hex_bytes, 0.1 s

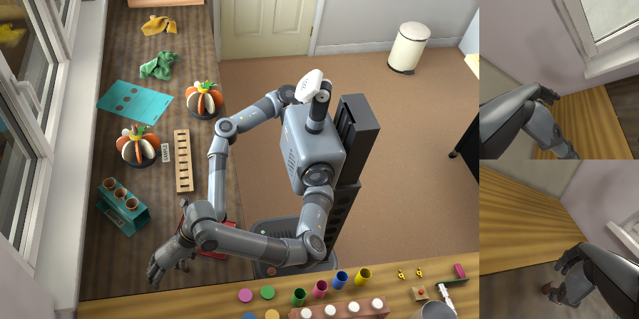R -152 1460 662, 4 100 -2, -65 1 -76, 35, tips 17 22 123, 26 73 125, 6 75 124, -13 40 66. L -167 1116 494, 0 100 0, 83 0 56, 96, tips 17 13 122, 29 -106 123, 6 -107 125, -18 -107 121. Base. Camera 1541, 2 78 62, 100 -3 0

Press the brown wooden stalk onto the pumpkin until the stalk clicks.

80080081D80080080098A800800800800800800800800800800800800800800800800800800000800800800800800800800800800800800800800800800
